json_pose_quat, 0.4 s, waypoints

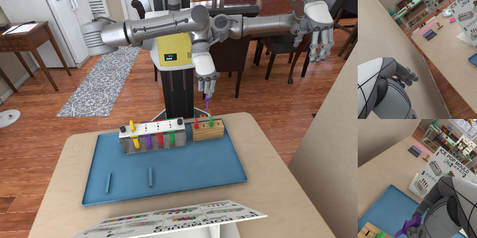R 565 60 973, 1 0 -100, 100 0 1, 5, tips 16 34 134, 18 63 135, 7 47 70, -11 45 62. L 539 406 1086, 0 0 -100, -100 0 0, 104, tips 9 10 133, 25 -112 135, 7 -113 135, -11 -113 131. Base. Camera 1146 -93 1403, -73 5 -68, 12 99 -6
{"right": {"position": [0.565, 0.060, 0.973], "rotation": [0.002, 0.707, 0.707, 0.002], "gripper": 0.005, "thumb": [0.016, 0.034, 0.134], "index": [0.018, 0.063, 0.135], "middle": [0.007, 0.047, 0.070], "ring": [-0.011, 0.045, 0.062]}, "left": {"position": [0.539, 0.406, 1.086], "rotation": [0.002, 0.707, -0.707, 0.000], "gripper": 0.104, "thumb": [0.009, 0.010, 0.133], "index": [0.025, -0.112, 0.135], "middle": [0.007, -0.113, 0.135], "ring": [-0.011, -0.113, 0.131]}, "base": [0.000, 0.000, 0.000]}

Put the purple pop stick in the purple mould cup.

{"right": {"position": [0.570, -0.047, 0.970], "rotation": [0.002, 0.708, 0.707, -0.001], "gripper": 0.000, "thumb": [0.017, 0.046, 0.130], "index": [0.019, 0.052, 0.132], "middle": [0.007, 0.048, 0.067], "ring": [-0.011, 0.045, 0.061]}, "left": {"position": [0.539, 0.405, 1.086]}}
